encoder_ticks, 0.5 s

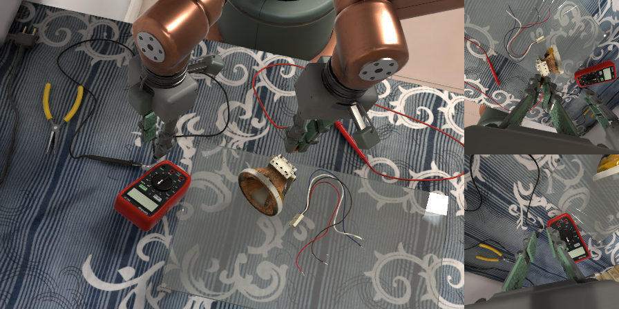R joints 55 17 -88 71 50 -65 -77, 571 -27 836, 17 -6 -98, 44 90 2, 26. L joints 32 46 -61 103 50 -68 90, 509 193 899, 11 -18 -98, 51 -84 21, 8. Torso joints 635. Camera 954 232 1805, -39 -12 -91, -39 92 4
2671,2237,1043,2851,2614,1309,1171,26,2415,2571,1358,3224,2622,1275,3072,8,635

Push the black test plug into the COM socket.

2740,2228,966,2776,2834,1392,411,26,2415,2571,1358,3224,2622,1275,3071,0,635
